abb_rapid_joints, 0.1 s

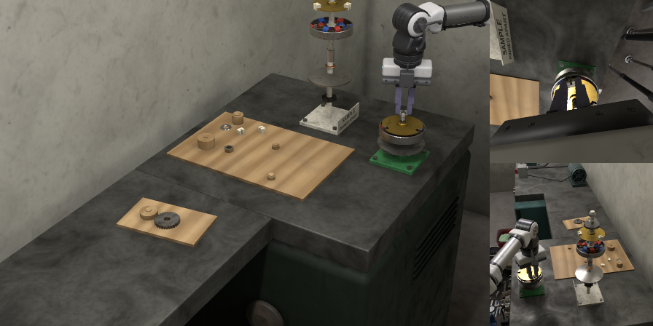R joints 98 98 -76 132 -74 95 126, 534 -176 975, 0 0 -100, -100 0 0, 15. Torso joints 617. Base. Camera 605 1519 1856, 16 -84 -52, -99 -17 -3
MoveAbsJ [98.0,98.4,-75.7,132.0,-74.2,95.0,125.9], vmax, fine, tool0;
g_MoveTo 15.2;
Set_torso [616.9];
Set_base [0.0,0.0,0.0];

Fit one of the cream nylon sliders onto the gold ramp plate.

MoveAbsJ [98.0,98.2,-76.4,132.3,-75.0,94.7,126.1], vmax, fine, tool0;
g_MoveTo 9.7;
Set_base [0.3,0.1,0.0];
